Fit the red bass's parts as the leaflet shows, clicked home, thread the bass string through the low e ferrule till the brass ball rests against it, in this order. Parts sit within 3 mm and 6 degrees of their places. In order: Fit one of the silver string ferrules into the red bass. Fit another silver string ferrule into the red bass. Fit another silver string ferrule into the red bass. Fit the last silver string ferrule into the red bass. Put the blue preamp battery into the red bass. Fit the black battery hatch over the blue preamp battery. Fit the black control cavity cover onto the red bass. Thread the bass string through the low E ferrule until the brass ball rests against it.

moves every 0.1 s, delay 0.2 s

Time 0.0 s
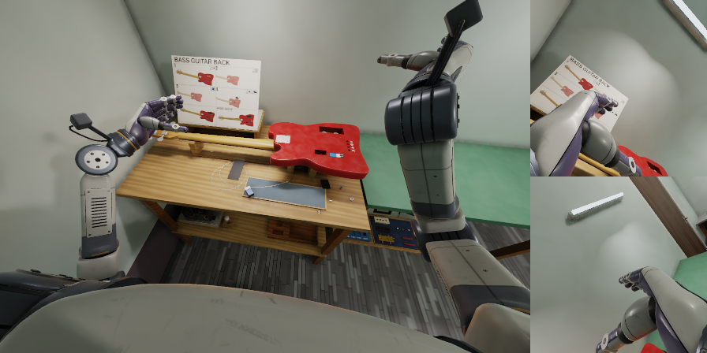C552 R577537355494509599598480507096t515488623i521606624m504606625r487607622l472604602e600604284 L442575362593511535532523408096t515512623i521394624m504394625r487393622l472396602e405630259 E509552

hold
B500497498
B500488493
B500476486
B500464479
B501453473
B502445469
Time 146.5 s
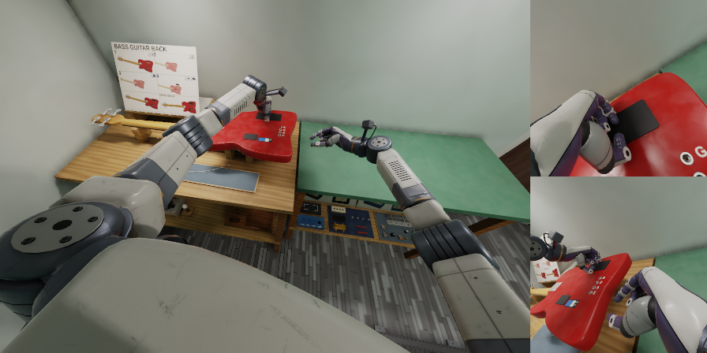C553 R550623384409541507508500600010t515529625i516565625m506544574r490540566l479539559e594598276 L506632436513599499484501401007t518469602i519439604m506457569r490460562l479460556e451584344 E526553

L499518502t500503504i499495503r500499499
L499512502t499506504i498492503m500500503r500500502l500500502
L499504502t499509505i498489504m500500506r500500504l500501504
L499496502i498489503m500500506r500501504l500501503
L492490499t498515504i497485503m500500505r500500502l500500502
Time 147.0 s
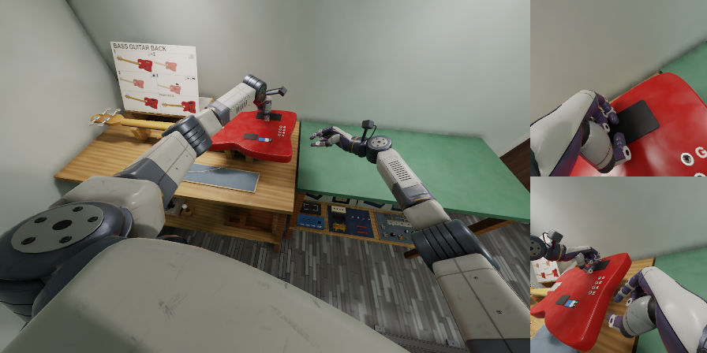C553 R550623384409541507508500600010t515529625i516565625m506544574r490540566l479539559e594598275 L506631435513599499484501401011t517471603i518435605m506457570r490460562l479460556e451584343 E526553

L480485496t497521512i498480512r500500502l500500502
L466481493t498514510i499489510r500500502
L455482490t499506507i500495507
L449485487t499500502r500500501l501500501e448497490
L447488485499501501500
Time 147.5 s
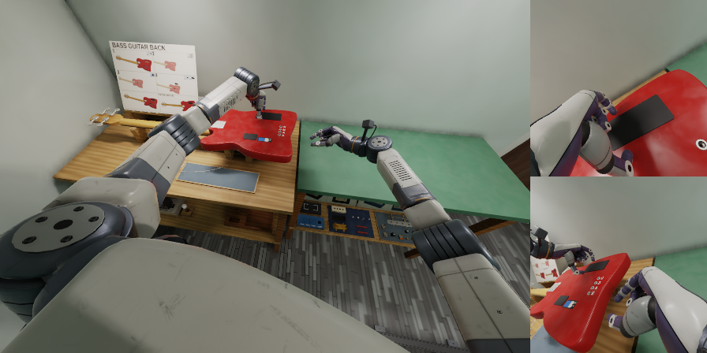C553 R550623384409541507508500600010t515529625i516565625m506544574r490540566l479539559e594598275 L494624433512599498484500401042t515493617i515414618m506457575r490460565l478461559e438583341 E526553

L448489483499502501500t501500500
L447491481499503501500t501500500
L448494479499503501500
L448496478499503502500
L449498478500503502500
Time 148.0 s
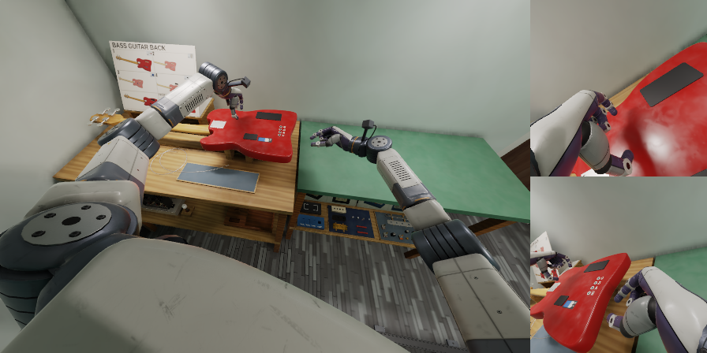C553 R550623384409541507508500600010t515529625i516565625m506544574r490540566l479539559e594598275 L468619424510599497481499402041t515492617i515414618m506457575r490460566l479461559e413581332 E526553

L448501477500503502500
L449504475499503502500
L450506474499503502500
L451509474499503502500
L452512474500503502500
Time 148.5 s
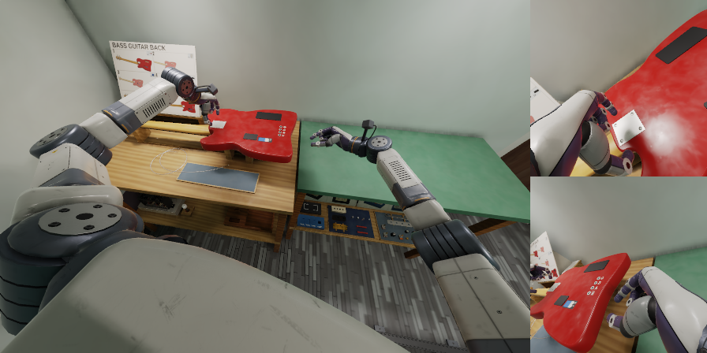C553 R550623384409541507508500600010t515529625i516565625m506544574r490540566l479539559e594598274 L442620412506600497476498403041t515492617i515414618m506457575r490460566l479461559e392574318 E526553

L452515475500503502500
L452518475500504502500
L453523477
L455527480499503501500
L457532485499503502500
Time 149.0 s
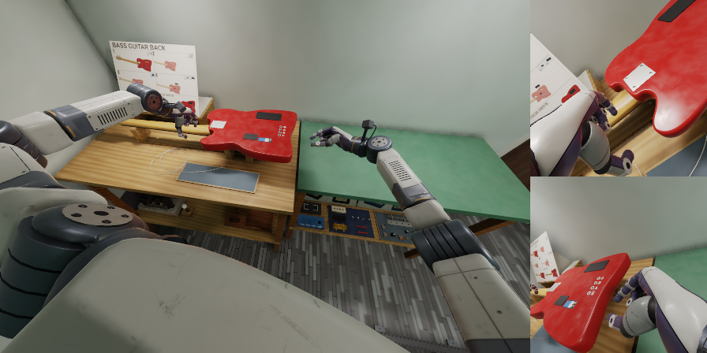C553 R550623384409541507508500600010t515529625i516565625m506544574r490540566l479539559e594598275 L419628400503600497471498404041t515492617i515414618m506457575r490460566l479461559e379559304 E526553

L457536490500503502500
L460539498500503502500
L463541507
L470540512500502501500
L477536513
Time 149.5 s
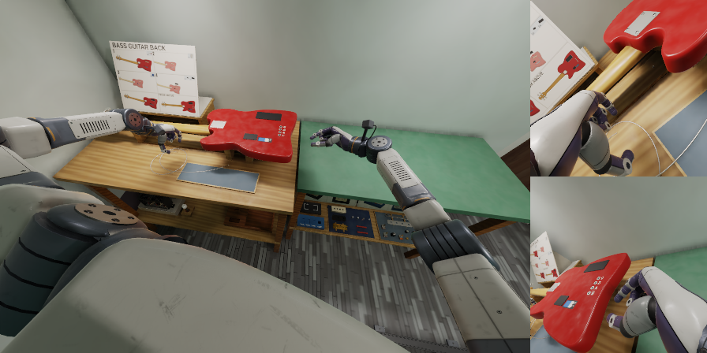C553 R550623384409541507508500600010t515529625i516565625m506544574r490540566l479539559e594598275 L398645397500600496467496406041t515492617i515414619m506457575r490460566l479461559e379560304 E526553

L487525510
L495512505
hold
hold
hold
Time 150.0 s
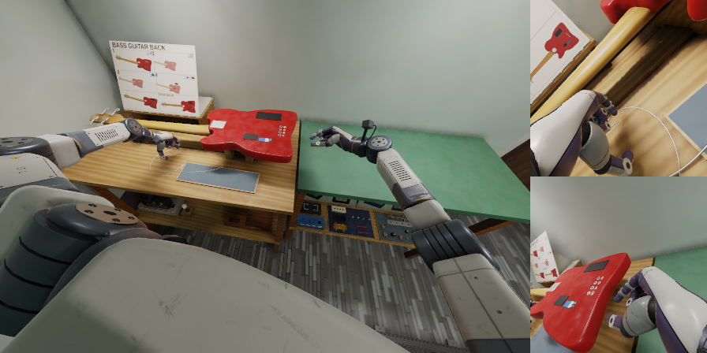C553 R550623384409541507508500600010t515529625i516565625m506544574r490540566l479539559e594598274 L392656400499600496466496406041t515492617i515414618m506457575r490460566l479461559e383571307 E526553

L500500501
R502500500 L502500502500501501500 B500500501
R505500498500501500500 L505500503 B500500503
R509500497 L509500504500502500500 B500501506
R511500496500502500500 L513500506e504503505 B499501509
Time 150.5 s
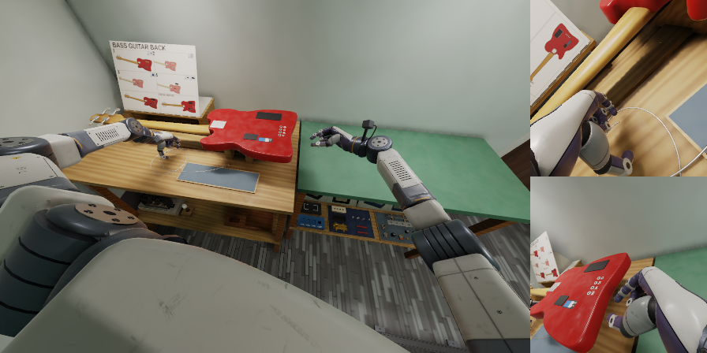C553 R551623384409541507508500600010t515529625i516565625m506544574r490540566l479539559e594598274 L392656401498600496465496406041t515492617i515414619m506457575r490460566l479461559e383571308 E526553

R514500495500502500500 L516500508500502500500e505503506 B499501511
R517500493500503500500 L519500509500503500500e507505508 B500502513
R521500492500503500500 L523500511500504500500 B500502515
R523501492500504500500 L526501512500504500500 B499502517
R525500490500504500500 L529501512500504500500 B499502519
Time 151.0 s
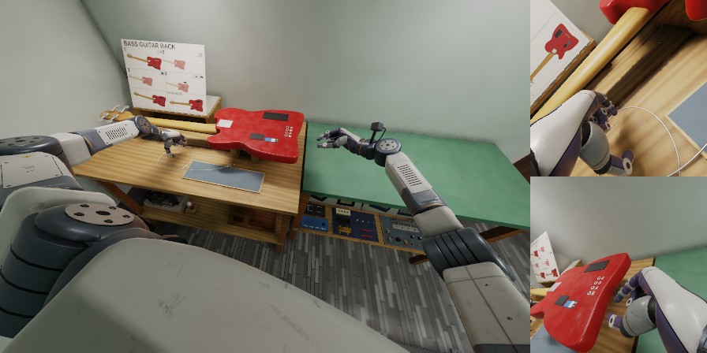C553 R558623381409541511512500599010t515529625i516565625m506544574r490540566l479539559e600599270 L401656405498600496461496408041t515492617i515414618m506457575r490460566l479461559e386573311 E526553

R526499488500504500500 L531499512500504500500 B500503520
R528500487500505500500e519501481 L533500513500504500500 B500503521
R529501487500505500500e519500480 L535501514500504500500 B499503522
R530501485500505500500e519501479 L536500513500505500500 B499503524
R530499484500505500500e517501479 L537499512500505500500 B499503524
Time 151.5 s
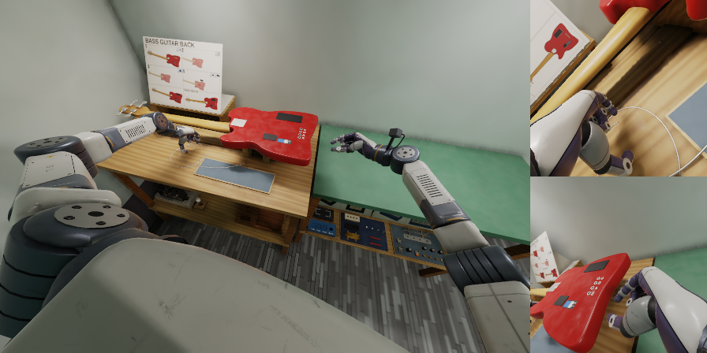C553 R572624375411541518520500598010t515529625i516565625m506544574r490540566l479539559e608600260 L417656411498600496454496411041t515492617i515414618m506457575r490460566l479461559e392579317 E526553

R530500483500505500500e516501478 L537500511500505500500 B500503524
R530500483500505500500e515501478 L538500511500505500500 B500503524
R530501483500505500500e514501478 L538501511500505500500 B499503524
R528500482500505500500e514500478 L537500509500505500500 B499503523
R526498482500505500500 L535499507501505500500 B500503522
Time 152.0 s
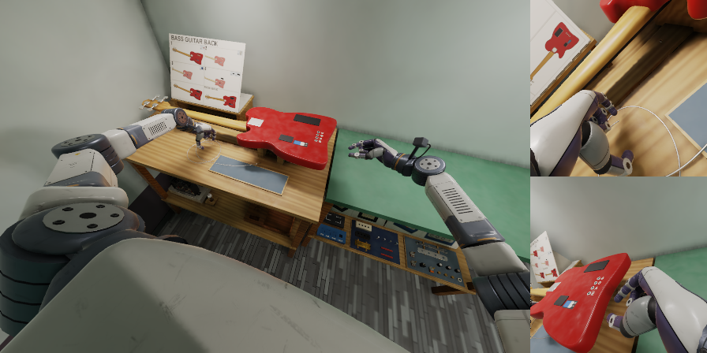C553 R587624367413541526529500596010t515529625i516565625m506544574r490540566l479539559e616601249 L435656417498600496447496416041t515492617i515414618m506457575r490460566l479461559e401583324 E526553

R525500483500504501500 L534500507501505500500 B500503521
R524501485500504501500 L532501507500504500500 B500503520
R521501486500504500500 L529500506500504500500 B500502518
R519500486500504500500 L526500504500504500500 B500502516
R516500486500503500500 L524499503500503500500 B500502514
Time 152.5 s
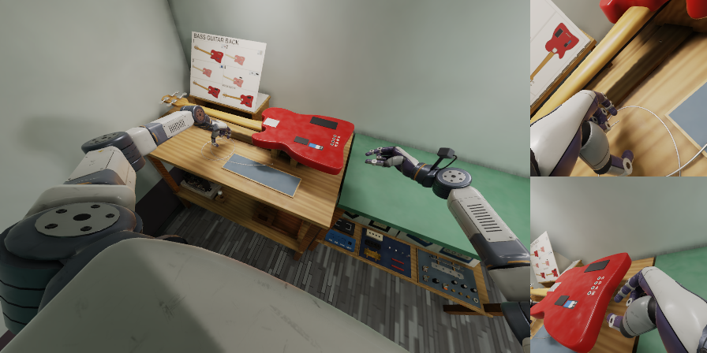C553 R599623359415541533536500593010t515529625i516565625m506544574r490540566l479539559e621601239 L451656420498600497440496420041t515492617i515414619m506457575r490460566l479461559e410586329 E526553

R514500489500502500500 L520499503500502500500 B500502512
R511500492500502500500 L516501502500502500500 B500501510
R508500494 L512501502500502500500 B500501508
R506500495500501500500 L509500501 B500501505
B500500503
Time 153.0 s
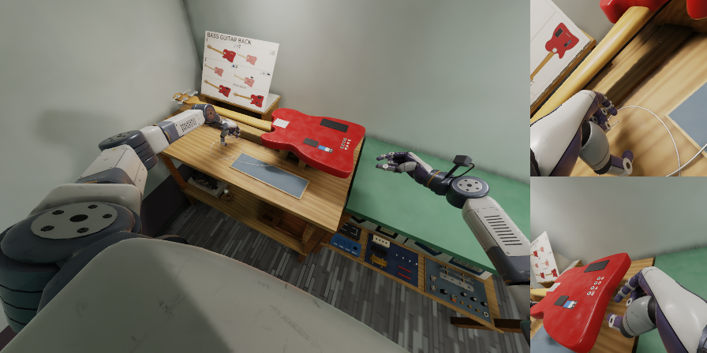C553 R605623355416541536540500592010t515529625i516565625m506544574r490540566l479539559e623600233 L461656421498600497437496423041t515492617i515414618m506457575r490460566l479461559e416587332 E526553

R501500499 L501500500
hold
hold
L500500500
hold
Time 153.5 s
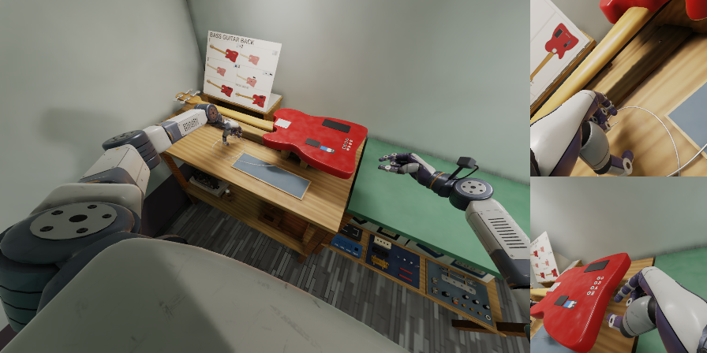C553 R606623354416541537540500592010t515529625i516565625m506544574r490540566l479539559e624600233 L462656422498600497436496423041t515492617i515414618m506457575r490460566l479461559e417587332 E526553

hold
L499501502500496500500
L497503504500491500500
L496504506500486500500
L495505507500482500500
L495506508500480500500
L494506509501480500500
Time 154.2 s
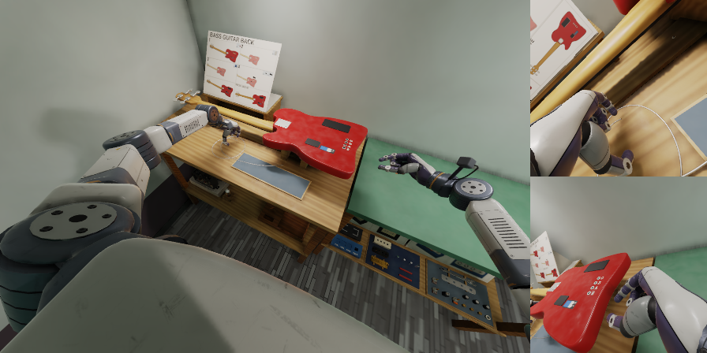C553 R606623354416541537540500592010t515529625i516565625m506544574r490540566l479539559e624600233 L461657424498600496451496413041t515492617i515414619m506457575r490460566l479461559e417587332 E526553

L494506508501481500500
L495506507500483500500
L497508505500488500500
L498509503500493500500
L499508501
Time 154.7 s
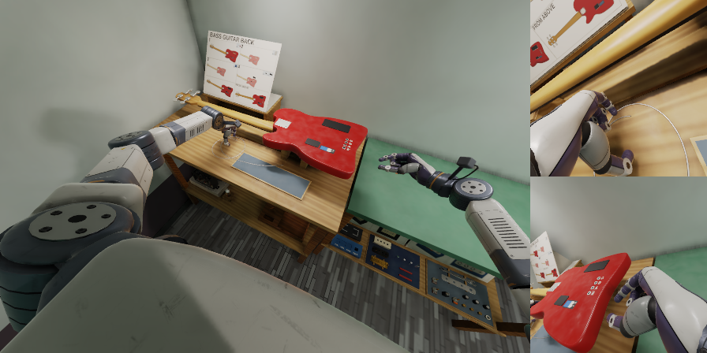C553 R606623354416541537540500592010t515529625i516565625m506544574r490540566l479539559e624600233 L458660427500600496478496402041t515492617i515414618m506457575r490460566l479461559e420588333 E526553

L500505500500499500500
L499503500
L499502500
hold
hold
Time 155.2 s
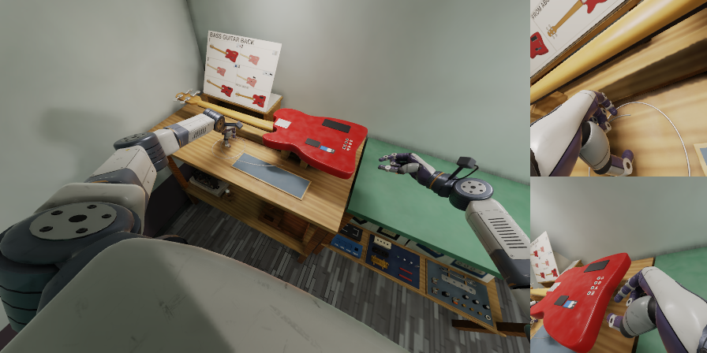C553 R606623354416541537540500592010t515529625i516565625m506544574r490540566l479539559e624600233 L458663428500600497481497402041t515492617i515414618m506457575r490460566l479461559e421589333 E526553

L498501497
L496501494
L494501491
L494501490i500501500
L494501490
L494501490i500502500
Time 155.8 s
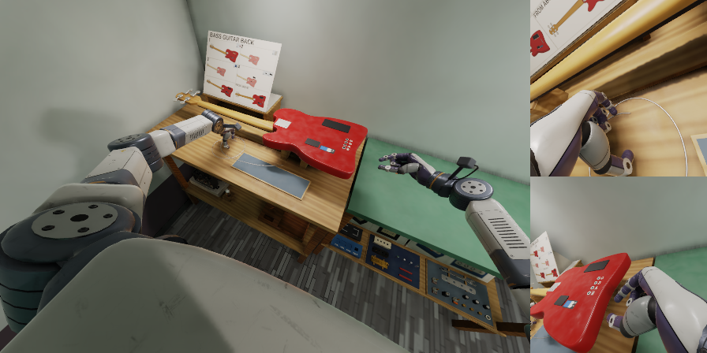C553 R606623354416541537540500592010t515529625i516565625m506544574r490540566l479539559e624600233 L456663425500600497481497402042t515492617i515414618m506457575r490460566l479461559e417589331 E526553

L493501490
L494501491t500498497i500504496
L495503493501500500500t500497500i500503500m500500499
L497505497t500493499i500506499m500500497r500499498l500500498
L497506499502500500500t501490499i501510499r500500497l500500497
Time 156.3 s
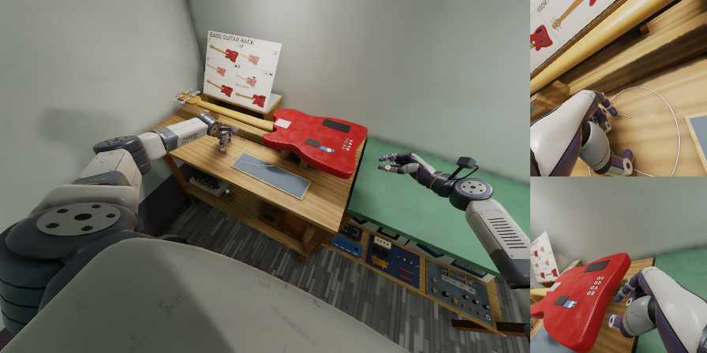C553 R606623354416541537540500592010t515529625i516565625m506544574r490540566l479539559e624600233 L453664420500600497481497402038t515490616i515417616m506457574r490460566l479461559e411588328 E526553

L497508499502500500500m500500497
L496509499502502500500t500491498i501509498m500500497r500500497l501500497
L496509501501504500500m500500497r500500497
L496510503501505500500t500493499i500503498m500500497l500499498
L498509505501505500500t500496499i500501498m500500497r499500497l500500498e502499501
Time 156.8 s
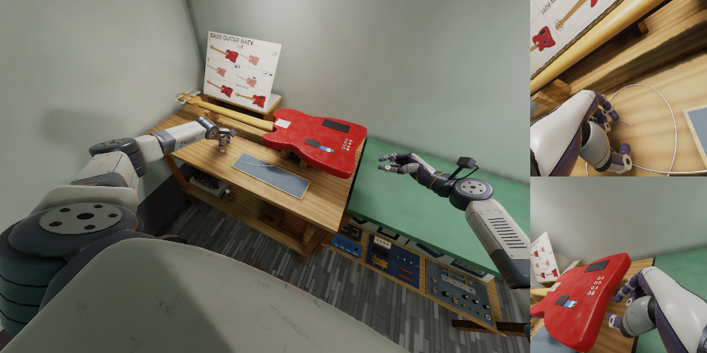C553 R606623354416540537540500592010t515529625i516565625m506544574r490540566l479539559e623601234 L452665421500600501479501402022t516480613i516429614m506457569r491460561l479461555e410589328 E526553

L498508504501505500500t500497499i500500498m500500497l500500498
L498507505501505500500t500494496i501506494m500500497r500499497l500499498
L498506505501506499500t501490492i502508492m500500497r500499498l500499498
L498505505502506499500t501489493i502511493
L499502505502505499500t501495496i501505497m500500501r500500502l501501501
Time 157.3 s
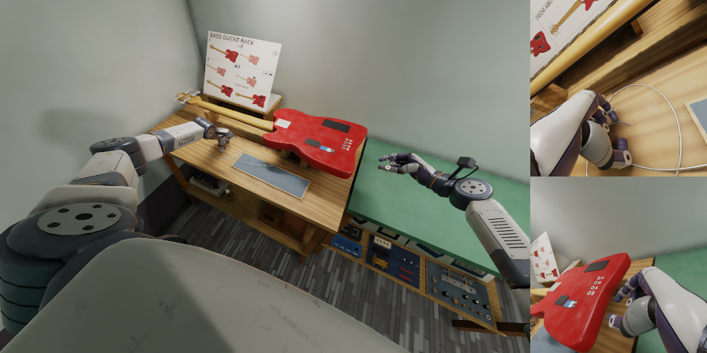C553 R606623354416541537540500592010t515529625i516565625m506544574r490540566l479539559e624600233 L451666422501600502470502405011t517472607i518436607m507457565r490459557l479459552e411589328 E526553

L500499504502505500500t500504502i499496503m500500510r500500509l500502508
L500499503502505500500
L500500503501505499500t500503502i499497502l500500505
L500501504501505499500t500499500i500503500r500500501
L500501504501506499500t500496499i501507498m500500497r500500497l501499498
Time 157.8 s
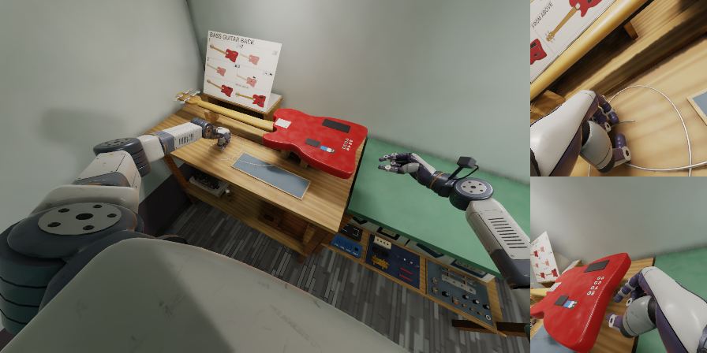C553 R606623354416541537540500592010t515529625i516565625m506544574r490540566l479539559e624600233 L451666424502600505462505408010t518471606i518435608m507457573r490459566l479461559e412589328 E526553

L500501503501506500500t501493498i502509497
L500500502501505500500t501492497i502508496m500500497r500500497l501500497
Lt501493498i501506498m500500497r500500497l500500498
Lt499503502i498494503m500500504r500500502l500500502
Lr500501503
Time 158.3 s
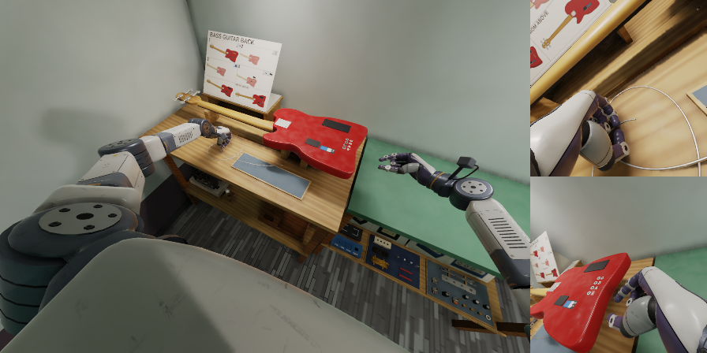C553 R606623354416541537540500592010t515529625i516565625m506544574r490540566l479539559e624600233 L451666425503600506454507411000t518462603i520446604m507457570r490460562l479461556e413591329 E526553

L500500501t499505503l500501502
Lr500500502l500500501
Li500499501l500500501
Lt500501500i500499501
hold
L500500500
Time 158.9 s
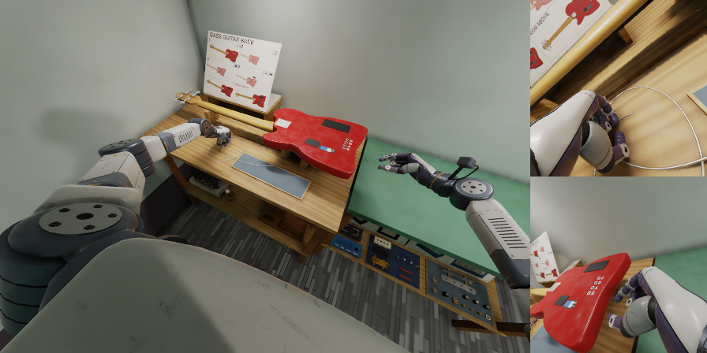C553 R606623354416541537540500592010t515529625i516565625m506544574r490540566l479539559e624600233 L451666425503600506455507411004t517467606i518439608m507457574r490460566l479461560e414591329 E526553

L500498500
L500496502
L499494505
L498494510
L497496513i500501500
L498498512
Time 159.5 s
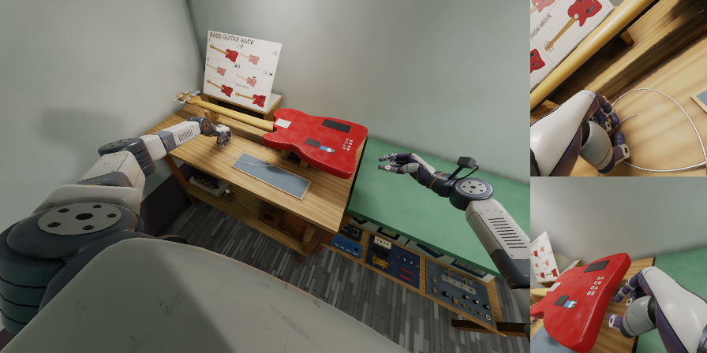C553 R606623354416541537540500592010t515529625i516565625m506544574r490540566l479539559e624600233 L451664427503600506455507411005t517467606i518438608m507457574r490460566l479461560e415590330 E526553

hold
hold
hold
L497502500500495500500
L496504500500491499500
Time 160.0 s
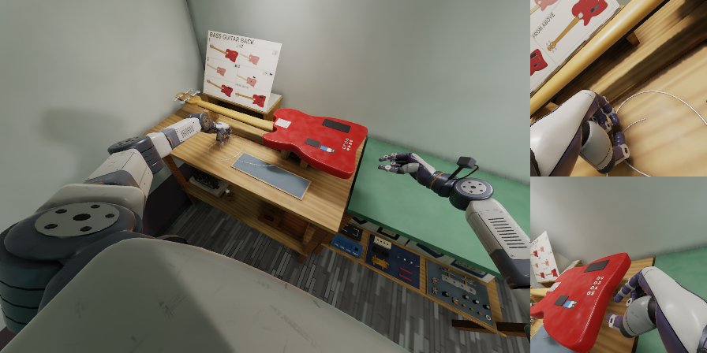C553 R606623354416541537540500592010t515529625i516565625m506544574r490540566l479539559e624600233 L450664430503600506454507411005t517468606i518439608m507457574r490460566l479461560e418591331 E526553

L496505500501492500500
L498505499
L500504499500499500500
L501503500
hold
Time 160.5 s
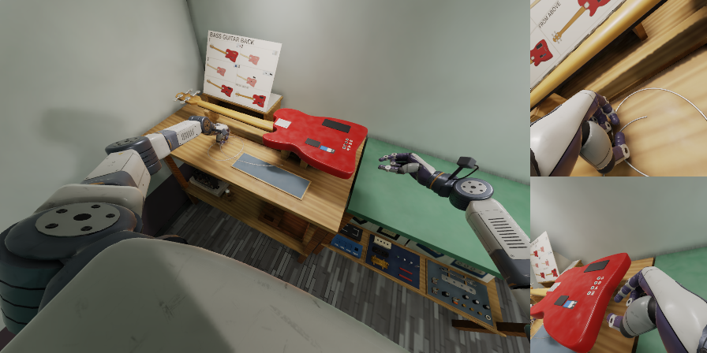C553 R606623354416541537540500592010t515529625i516565625m506544574r490540566l479539559e624600233 L449666430503600507463507407005t517468606i518439608m507457574r490460566l479461560e417591331 E526553

L500501500
hold
Lt500495500i500505500
hold
Li501505500
Li501506499
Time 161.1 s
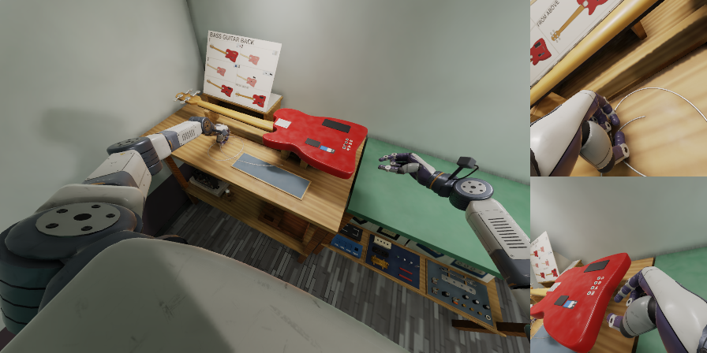C553 R606623354416541537540500592010t515529625i516565625m506544574r490540566l479539559e624600233 L449666430503600507463507407000t517464606i518443608m507457574r490460566l479461560e417591331 E526553

hold
Lt500499500
Lt500498500i500504499
Lt500496500i500504499
Lt500496500i501504499
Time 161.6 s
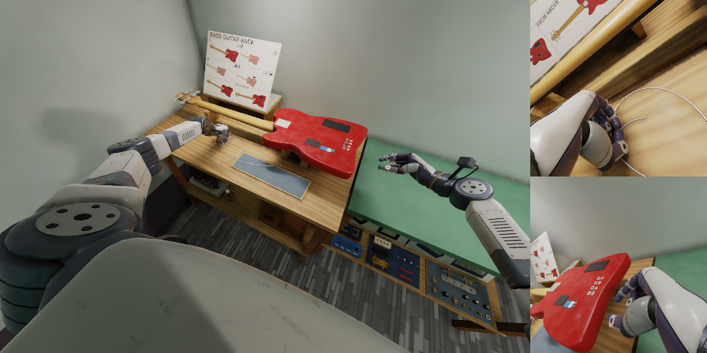C553 R606623354416541537540500592010t515529625i516565625m506544574r490540566l479539559e624600233 L449666430503600507463507407000t517462606i519449608m507457574r490460566l479461560e417591331 E526553

Lt500495500
Lt500499499i500501499
Lt501496497i501504497m500500498r500500499l500500499
Lm500500497r500500497l500500497
L500498500m500500497
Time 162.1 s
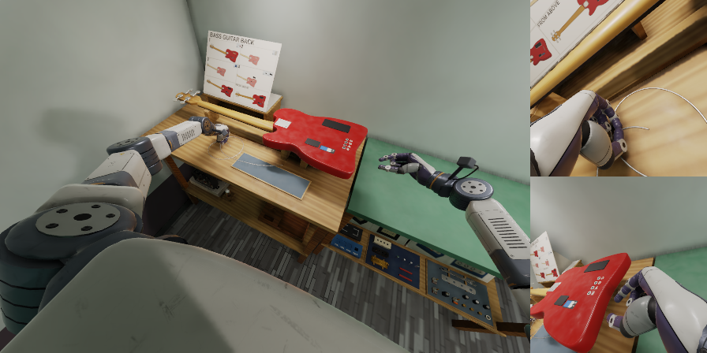C553 R606623354416541537540500592010t515529625i516565625m506544574r490540566l479539559e624600233 L449666430503600507463507407000t517461607i520450608m507457574r490460566l479461560e417591331 E526553

L500495500i500504498m500500497r500500497l501500497
L500492500m500500497r500500497l501499498
L500490500m500500497l500499498
L500488500m500500497r500499498l500499498
L499488500m500499498
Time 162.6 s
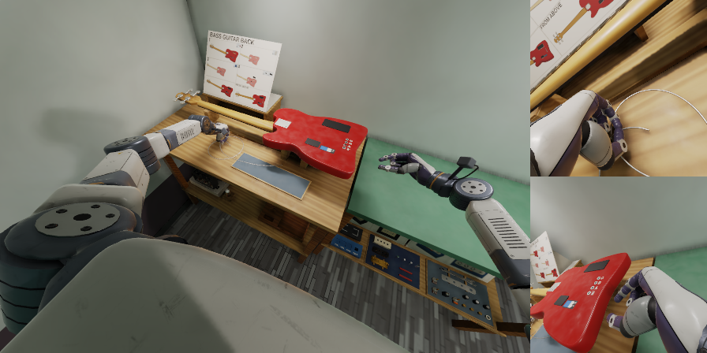C553 R606623354416541537540500592010t515529625i516565625m506544574r490540566l479539559e624600233 L449663430503600507463507407000t517461607i520450608m507457569r491460561l479460555e416590330 E526553

L500488500r499499499
L500491500r499499499
hold
hold
hold
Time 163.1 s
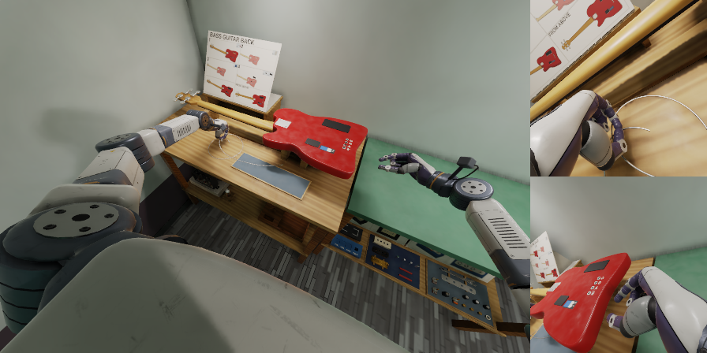C553 R606623354416541537540500592010t515529625i516565625m506544574r490540566l479539559e624600233 L449659430503600507463507407000t517461607i520450608m507456567r490459559l479459554e413588330 E526553

hold
hold
hold
L506498497500501499500e498496501
L512496494499501497500
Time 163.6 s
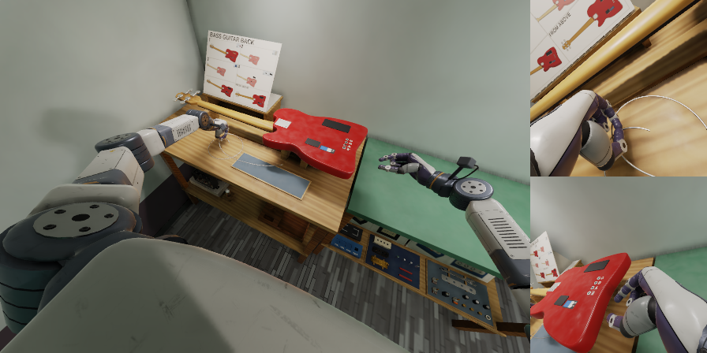C553 R606623354416541537540500592010t515529625i516565625m506544574r490540566l479539559e624600233 L449659430503600507463507407000t517461607i520450608m507456567r490459559l479459554e413588330 E526553

L515494491499501496500
L515495490499501497500
L515494490499502497500
L515494490499502496500
L515492489499501496500
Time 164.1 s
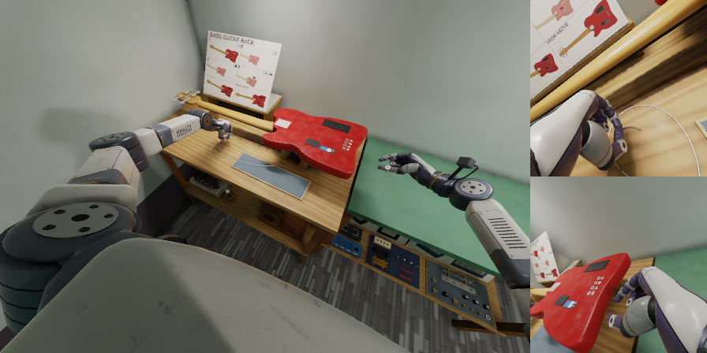C553 R606623354416541537540500592010t515529625i516565625m506544574r490540566l479539559e624601233 L456656426508600505461508408000t517461607i520450608m507456567r490459559l479459554e411586329 E526553

L516491488499501496500
L515490487499502496500
L515491487499502496500
L516490487499501496500
L516490487499501496500
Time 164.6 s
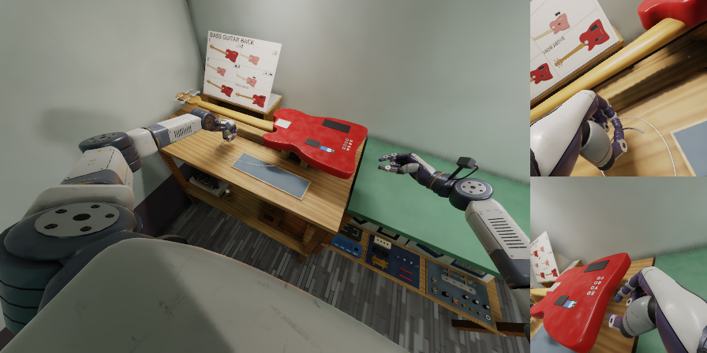C553 R606623354416541537540500592010t515529625i516565625m506544574r490540566l479539559e624601233 L464652420515599504460509409000t517461607i520450608m507456567r490459559l479459554e407585327 E526553

L515490487499502496500
L514491488499502497500
L509494493499501498500
L504497497
hold
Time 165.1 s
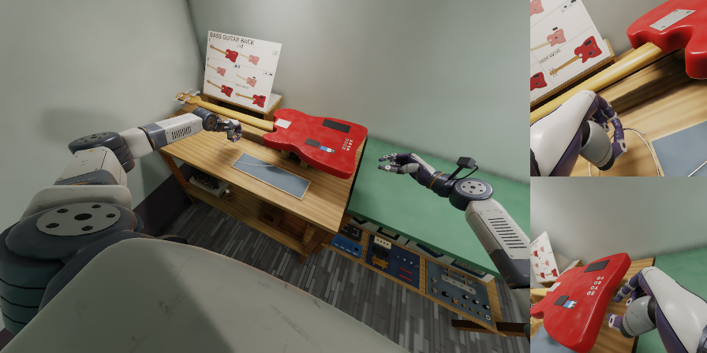C553 R606623354416541537540500592010t515529625i516565625m506544574r490540566l479539559e624601233 L471648414520598502458510410000t517461607i520450608m507456567r490459559l479459554e404583326 E526553

L500500500
hold
L501495499500500499500
L503486498500500497500
L504478497499500496500
L504475497499500495500e493489499
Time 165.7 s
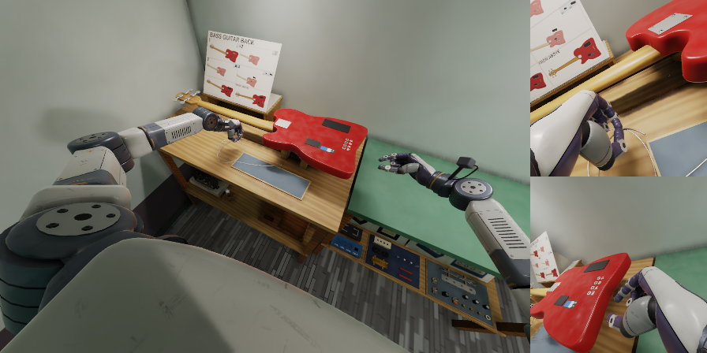C553 R606623354416541537540500592010t515529625i516565625m506544574r490540566l479539559e624600233 L471646413521598502458510410000t517461607i520450608m507456567r490459559l479459554e403583326 E526553

L504475496498499495500
L504475497498499495500
L505475496498500495500
L504475497499500495500
L505474496499500495500
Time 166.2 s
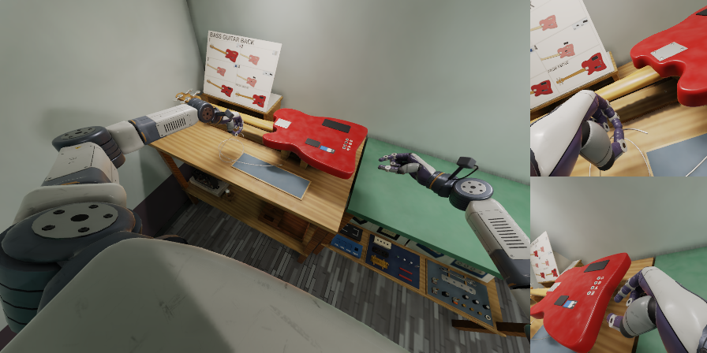C553 R606623354416541537540500592010t515529625i516565625m506544574r490540566l479539559e624600233 L473634412529596500460512409000t517461607i520450608m507456567r490459559l479459554e400578325 E526553

L504474497499500495500
L504481497499500496500
L502491499
hold
L500500500
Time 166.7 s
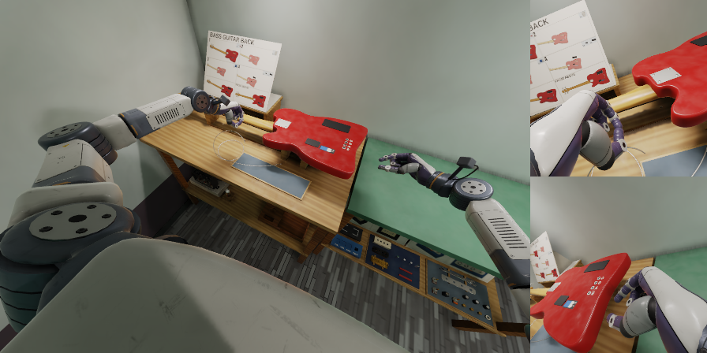C553 R606623354416541537540500592010t515529625i516565625m506544574r490540566l479539559e624600233 L476623410536593498461513409000t518460606i520450607m507456567r490459559l479459554e398575324 E526553

Li500502498
hold
L499502501
L494512505500500502500t500499499i500499499m500500501r500500501l501500501
L489523511501501505500t500503500i499494500m500502504r500501504l500500502
L484535516502502508500t500507500i499490501m500500503r500500504l500500503
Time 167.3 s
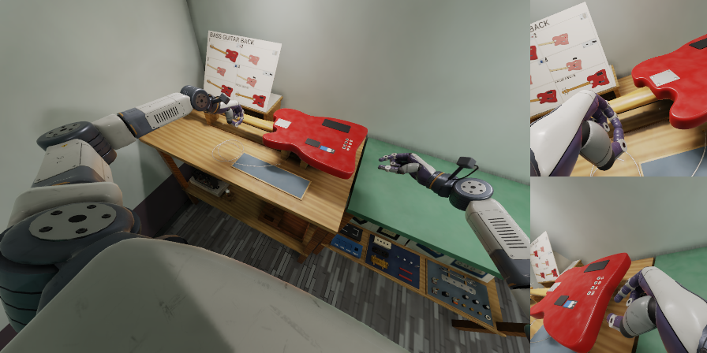C553 R606623354416541537540500592010t515529625i516565625m506544574r490540566l479539559e624600233 L475623410536593498461513409000t517460606i519449607m507456567r490459559l479459554e398576324 E526553

L481541519503503511500i499491501r500500504l500501505
L479544520504503513500m499500502r500500502l501502503
L478543520504503514500m499500504r500500502l500501502
L478544520504503513500m500500502r500501501e521512510
L479543520504503512500m500500502
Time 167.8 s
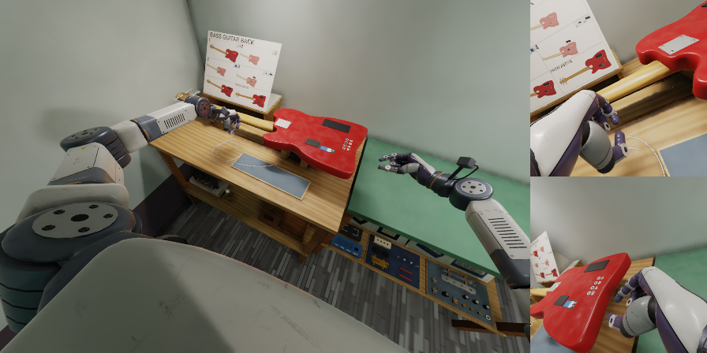C553 R606623354416541537540500591010t515529625i516565625m506544574r490540566l479539559e624600233 L466641419520598501455510411004t517467606i518439608m506456571r490459565l479461559e406583327 E526553

L483538517504502510500i500501500r500500501
L487532512503501507500
L492518506502500504500m500500501
L496507502
hold
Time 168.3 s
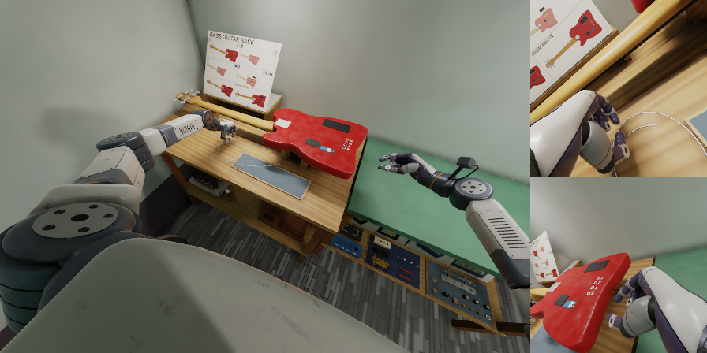C553 R606623354416541537540500591010t515529625i516565625m506544574r490540566l479539559e624600233 L457660427504600506450507413005t517467606i518439608m506457574r490460566l478461559e416589331 E526553

hold
hold
L505506499500503500500
L509511498500506500500
L508515497500506500500
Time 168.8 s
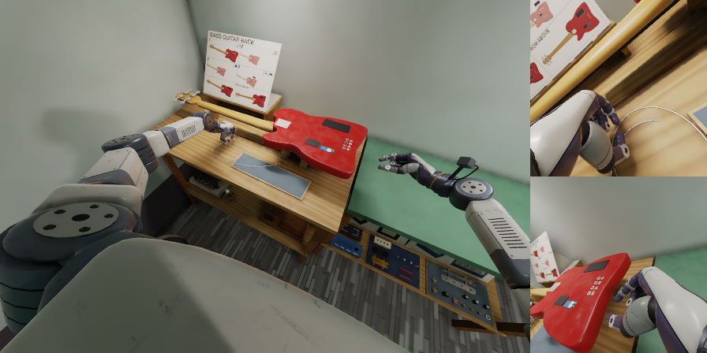C553 R606623354416541537540500592010t515529625i516565625m506544574r490540566l479539559e624600233 L457661427503600506450507414004t517467606i518439608m506457574r490460566l478461559e416589331 E526553

L504512499
L501508499
L501503500
hold
Lt500496501i500505500
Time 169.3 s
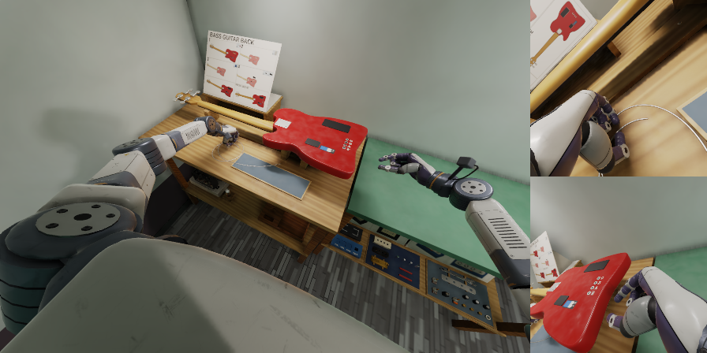C553 R606623354416541537540500592010t515529625i516565625m506544574r490540566l479539559e624600233 L459666426504600506445507417004t517467606i518439608m506457574r490460566l478461559e420592331 E526553

hold
Li500505500
Lt500498500i501506500
hold
Lt500498500i501504499
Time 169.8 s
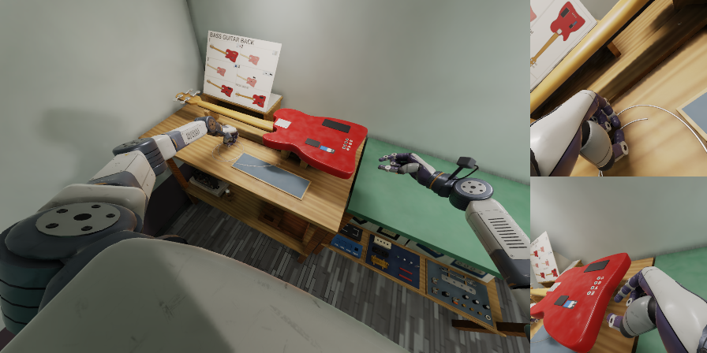C553 R606623354416541537540500592010t515529625i516565625m506544574r490540566l479539559e624600233 L459666427504600506445507417000t517463607i519445608m506457574r490460566l478461559e420592331 E526553

Lt500498500
Lt500497500i500505499
Lt500496500
Lt500496500
Lt500498500i500501499
